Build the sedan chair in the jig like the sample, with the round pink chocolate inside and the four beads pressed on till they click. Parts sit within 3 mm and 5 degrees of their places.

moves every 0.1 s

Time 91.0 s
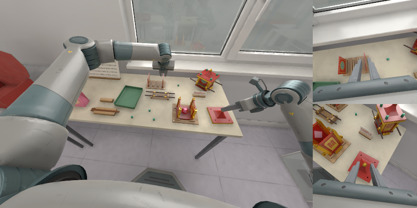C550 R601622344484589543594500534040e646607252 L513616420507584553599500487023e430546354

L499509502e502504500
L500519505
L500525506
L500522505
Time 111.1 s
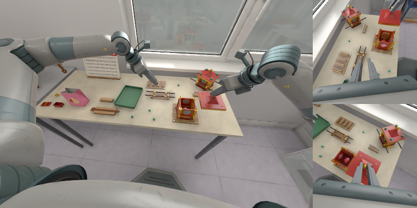C550 R572597349489589545597500525016e646579282 L500599376552584514525500403020e384542339

R471499501e491482521
R486500500
hold
hold
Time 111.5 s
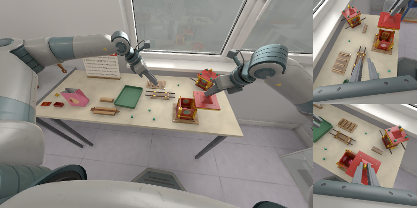C550 R567597349489589545597501523016e644574288 L500598375552584514525500403020e384542339

hold
R488498500
R474498501500500499500e483494524
R459498502e475488535
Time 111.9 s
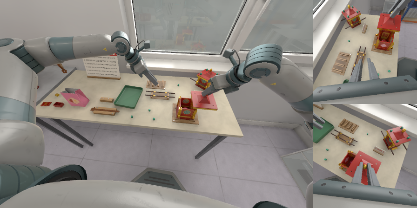C550 R562597350489589545597501523016e641574291 L500598376552584514525500403020e384542339

R452498503e471481539
R454499502e472481535
R461500501e476487528
R475502500
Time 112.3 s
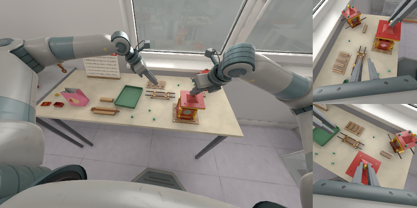C550 R548597351490589545597500523016e632567303 L500599375552584514525500403020e384542339

R486504499
R494506499
R498508499
R500509499
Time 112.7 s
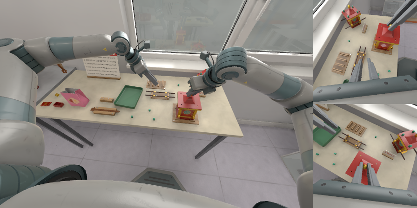C550 R544600351489589544597500523016e629568306 L500599375552584514525500403020e384542339

R500510499
R500511499
R500512499
R500512499
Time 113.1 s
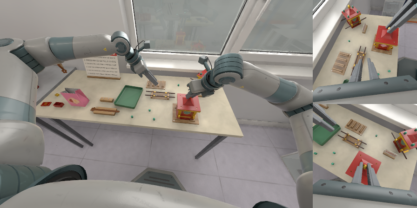C550 R544604351489589544597500523016e630571305 L500599375552584514525500403020e384542339

R500510499
R500507499
hold
hold
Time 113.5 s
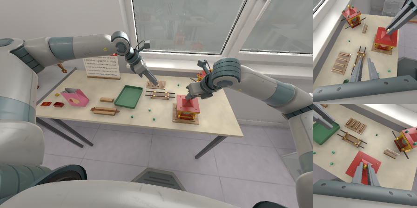C550 R544606351489589545597500523016e630573304 L500599375552584514525500403020e384542339

hold
R500499499500500500518
hold
hold
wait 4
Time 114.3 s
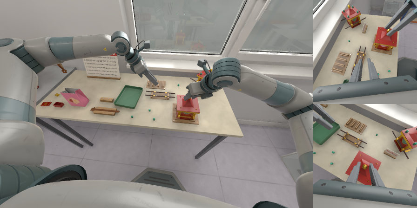C550 R544606351489589544597500523034e630573304 L500599375552584514525500403020e384542339

hold
R501499499
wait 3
R501488493
R500477487500499500500
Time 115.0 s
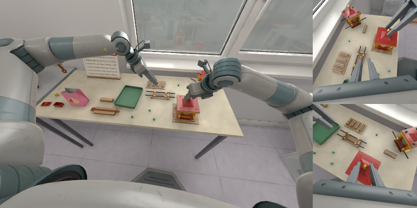C550 R545606351489589544597500523034e630573304 L500599375552584514525500403020e384542339

R486476482500495500500
R469485480500490499500
R453503482500486499500
R446518485500485500496
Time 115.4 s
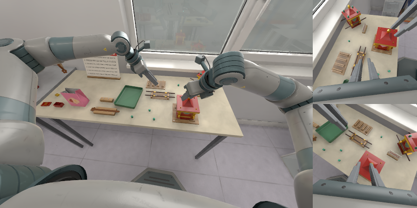C550 R536600345485589543595500533034e625570310 L500599375552584514525500403020e384542339

R445529487500484500500e465522520
R446534487500484501500e467526515
R448536488500484501500e468528512
R449538489500484501500e468530509
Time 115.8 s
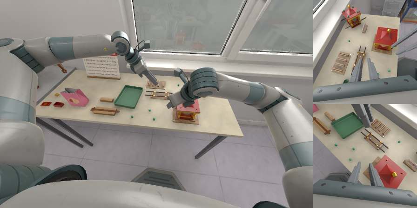C550 R517611341477589540587500550030e613578316 L500599375552584514525500403020e384542339

R450541491501484500500e469531507
R452542492501485500500
R460540494501486501500
R469535495500488501500
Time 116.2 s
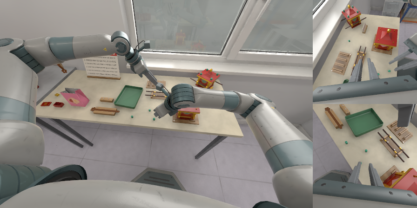C550 R502624339472589536577499563030e602588318 L500599375552584514525500403020e384542339

R482523497
R492510499
hold
R500499499
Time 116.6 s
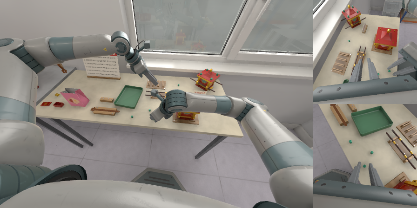C550 R496632339468589533572500570030e599592318 L500599375552584514525500403020e384542339

hold
R500501499
R498513502
R496525504
R497523504
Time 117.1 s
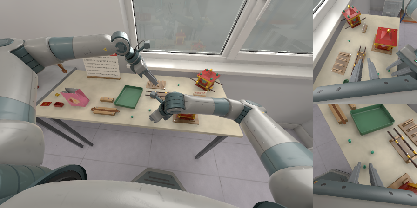C550 R495637340468589533572500570030e599595317 L500599375552584514525500403020e384542339

hold
hold
hold
R500499499500500500470
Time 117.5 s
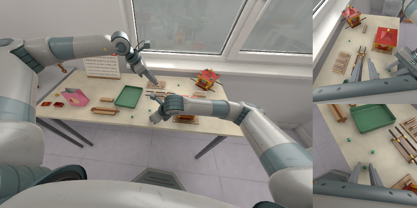C550 R495639340468589533572500570030e599597316 L500599375552584514525500403020e384542339

hold
hold
R501499499
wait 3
R504486500501501500500
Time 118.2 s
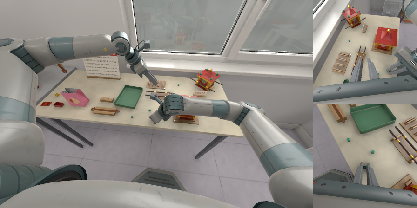C550 R495639340468589533572500570013e599597316 L500599375552584514525500403020e384542339

R509471502501503500500
R519458506500506500500e512472508
R529454509500508500500
R536453512500510500500
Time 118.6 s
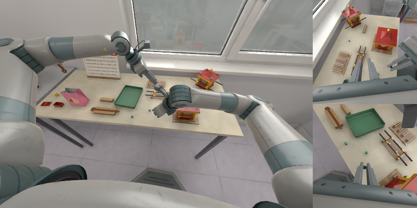C550 R502625342470589536577500564013e602589318 L500598375552584514525500403020e384542339

R540454514500510500500
R542456515500510500500
R543458516500510500500
R545460517500511500500
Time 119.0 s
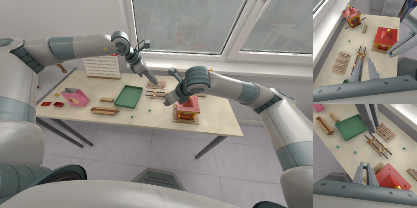C550 R516610348475588539584500554013e612578316 L500598375552584514525500403020e384542339

R546463518500511500500
R548470521500510500500
R548480523500510499500
R538500521500509499500
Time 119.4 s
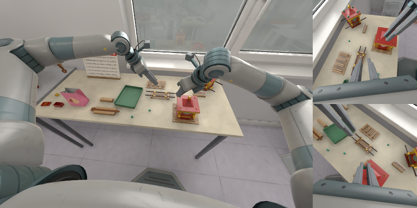C550 R532601355480589542590500544013e622571311 L500598375552584514525500403020e384542339

R525515517500508500500
R511518510500505500500
hold
hold
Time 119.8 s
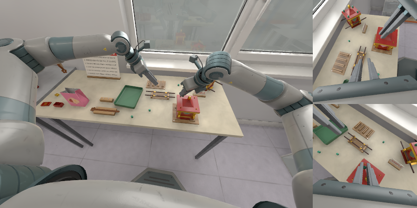C550 R537606359482589542592500538013e626573308 L500598375552584514525500403020e384542339

R500500499
hold
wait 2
R498502505
R496506510e496501503
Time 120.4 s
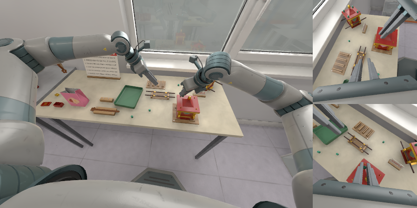C550 R537606359482589543592500538013e625574308 L500598375552584514525500403020e384542339

R495508512
R496507510
R497506505
R499506502
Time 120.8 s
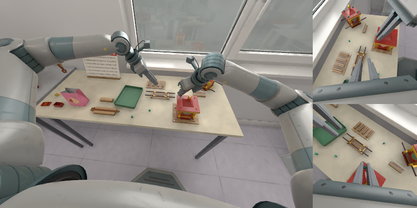C550 R535609363482589542592500538013e624574309 L500598375552584514525500403020e384542339

R500507499
R500507499
R500508499
R500509499
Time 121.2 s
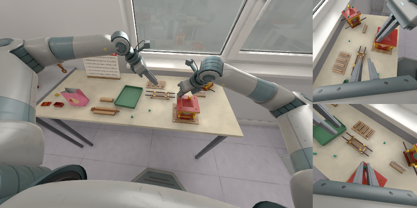C550 R535612363482589542592500538013e624576308 L500598375552584514525500403020e384542339

R501510499
R501513498
R501514498
hold
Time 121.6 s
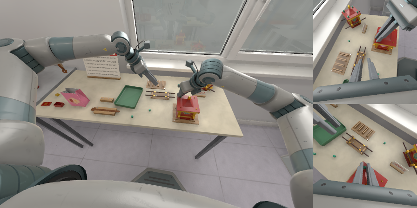C550 R535613364482588544592500538013e625578308 L500598376552584514525500403020e384543340

hold
hold
hold
R501506498
R500500498
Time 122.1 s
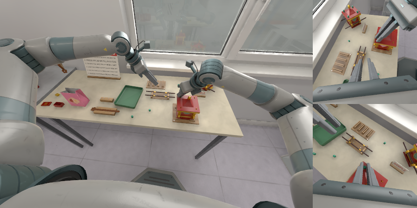C550 R535613364482588544592500538013e625578308 L500599376552584514525500403020e384543340

R500499498
R500499498499500499512
hold
hold
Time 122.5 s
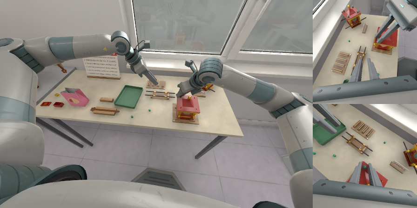C550 R535613363483589543592500538025e624577308 L500598375552584514525500403020e384542339

hold
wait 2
R504489498 L495512489499495501510
R507482501 L489526479499490502500
R510485518501501501500 L483540469499485503500
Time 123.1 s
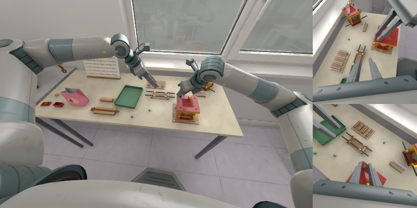C550 R536611363483589543592500538025e624575308 L499601374551585515528500404030e383543338

R511498538502502501500 L480546465498482504500e487514493
R511511553503502501500 L480552464498480504500
R511517558503502501505 L481553467498480504500
R510519558503502501500e489508505 L485551473498482504500
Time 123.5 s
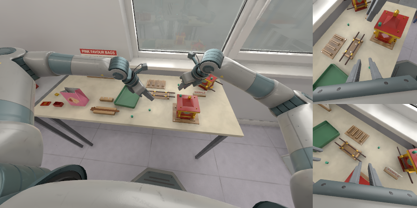C550 R540611379482588545593500537030e623575309 L491619361542587525551500414030e379549336

R509520557504502501500e486507507 L490544480498485503500
R509522557504502501500 L495529488499490502500
R509525557504502501500
R508526556504502501500 L499503498
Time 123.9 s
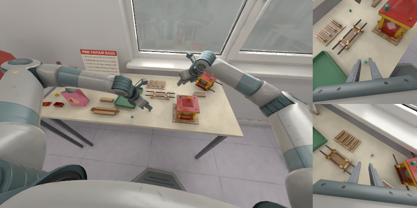C550 R543620399482586548594500534030e618579312 L488632356536589529562500422030e381558337

R507527554504502501500 L500500498
R505527546504502501500
R504526537
R503518522
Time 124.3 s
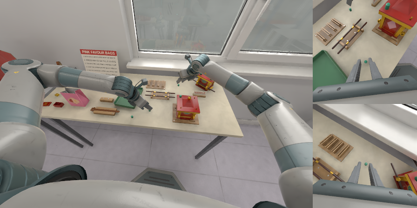C550 R546629416482584551595500532030e611583316 L488632356535589529563500422030e381558337

R501509510502501500500
R500501502
hold
hold
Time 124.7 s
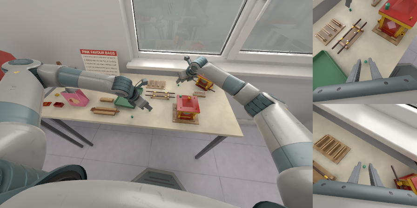C550 R546632419483584552595500532030e609584316 L488632356535589529563500422030e381558337

hold
hold
L501500500
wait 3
R499513503
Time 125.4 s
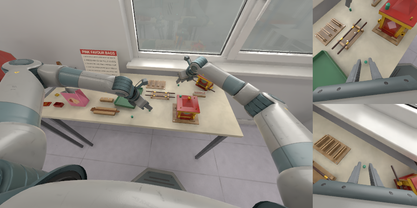C550 R546632419483584552595500532030e609584316 L488632356535589529563500422030e381558337

R497525506
R497525505
hold
hold
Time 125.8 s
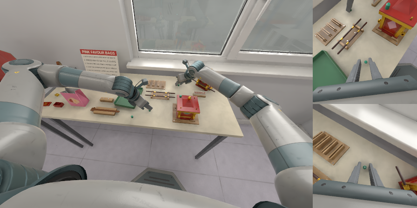C550 R545639420483584552595500532030e607587316 L488632356535589529563500422030e381558337

L501499498
hold
R501499499500500500470
hold
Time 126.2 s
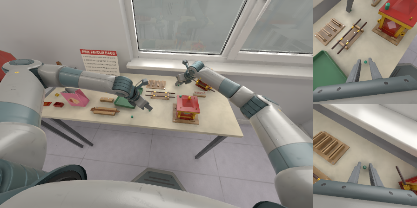C550 R545639421483584552595500532018e607587316 L489632356535589529563500422030e381558337

hold
R500499499
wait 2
R502485491
R504472481500502500500
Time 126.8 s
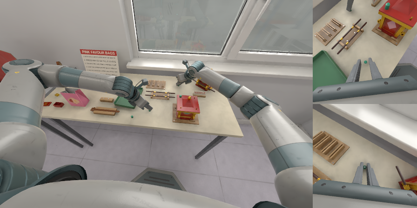C550 R545638420483584552595500532013e607587316 L489632356536589529563500422030e381558337

R507462466500503500500
R509463452500504500500
R511465444500505500500
R512468440499505500500
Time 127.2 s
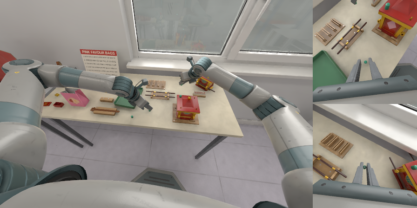C550 R548625406485583554596499527013e618584311 L489632356536589529562500422030e381558337

R512470438499505500500
R512471438499505500500e530489480
R512472437499505500500e529488480
R512473437499505500500e526487481
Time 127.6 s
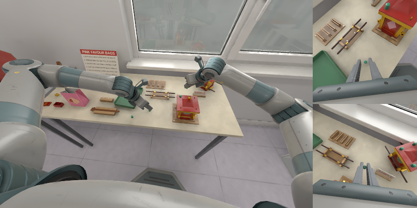C550 R552615385489583555598499521013e628580303 L489632356536589529562500422030e381558337

R512475436499505500500
R513477437499505500500
R512483443499504500500
R510489452499504500500
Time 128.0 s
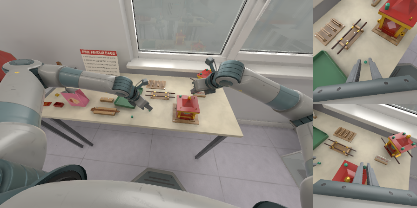C550 R556607364491583555599500516013e636577296 L489632356536589529562500422030e381558337

R506495469
hold
hold
hold
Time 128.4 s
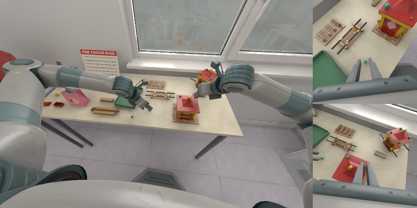C550 R557606356493583555599500513013e638576294 L489632356535589529563500422030e381558337

hold
R499502505
R499505511
R498507514
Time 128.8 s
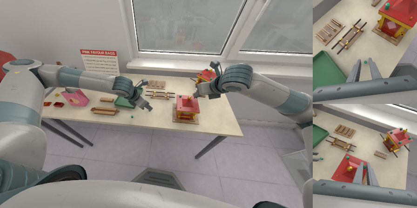C550 R557607358493583555599500513013e638577295 L489632356535589529563500422030e381558338

R498507511
R499506506500500500500
R500506502
R500507500
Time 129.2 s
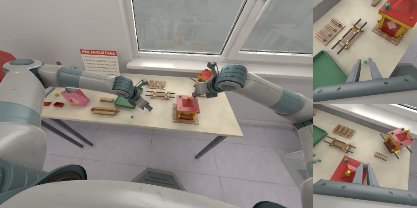C550 R557610361493584554599500513013e637578295 L489632356535589529563500422030e381558337

R500508499
R500509498
R500509498
R500510499
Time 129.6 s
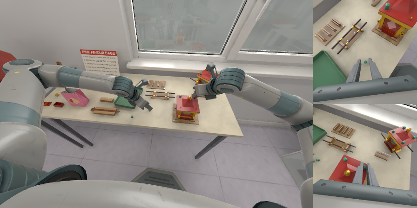C550 R557612361493583555599500513013e637580294 L489632356535589529563500422030e381558337

R499513498
R499514498
hold
hold
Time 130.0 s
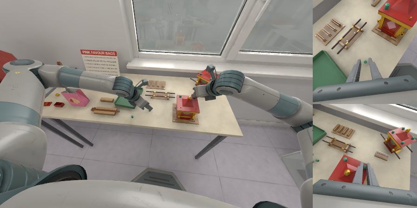C550 R557612362493582557599499513013e637581294 L489632357536589529563500422030e381558338

R500506498
R500501498e500495503
R500500498
R500499498498500500512
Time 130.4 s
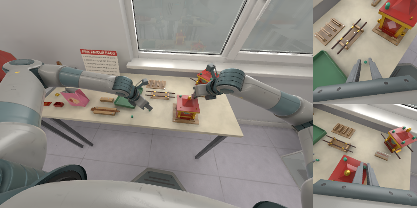C550 R557612361493583555599500513013e637579294 L489632356535589529563500422030e381558338

hold
hold
hold
hold
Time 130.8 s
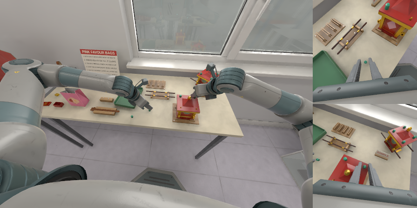C550 R557612361493584554599500513025e637579295 L489632356535589529563500422030e381558337

hold
R503488492 L503514501
R509477487500501500500 L506526502
R525471488500503500500 L506525502
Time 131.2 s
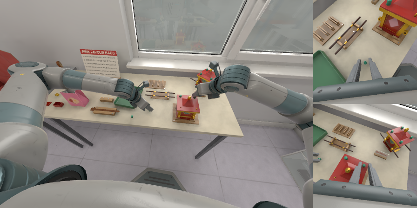C550 R558609359493584554599500513025e638577294 L489636357535589529562500422030e382561338

R542473494500504500500 L503513501500500500470
R555478501500505500500
R560483505500505500500
R556487507500505500500
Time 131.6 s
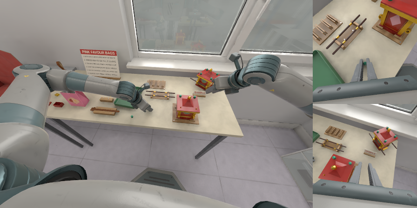C550 R577600359496584555600500507025e647571283 L490639357535589529562500422013e383563338

R547490506500504500500e520488469
R530494504
hold
hold
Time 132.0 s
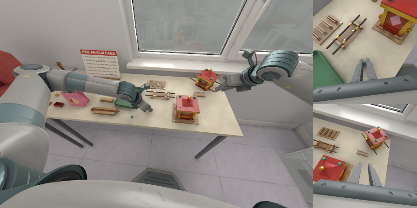C550 R587599360497584555600500504025e653568275 L490640357535589529563500422013e383563338

hold
hold
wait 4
R499499499 L504486497500502500500
L510472494500503500500e508481507
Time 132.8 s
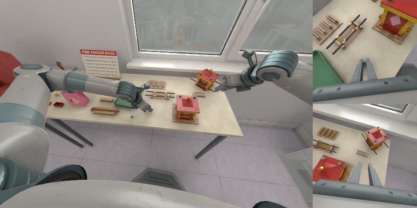C550 R587599360498584555600500504025e653568275 L490639357536589528562500422013e383563338

L521460489500506500500e515475512
L531457484500507500500e527473517
L539458480500509500500e534473520
L542459478500509500500e540473520
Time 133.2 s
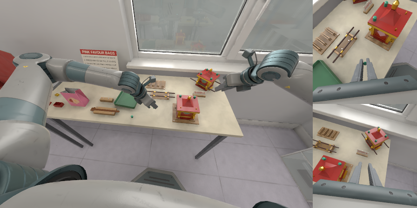C550 R587599360498584555600500504025e653568275 L500625353538589526556500417013e391553343

L544462478500509500500e544473519
L546464478500509500500
R499498499 L547467478500509500500
L548469479500509500500
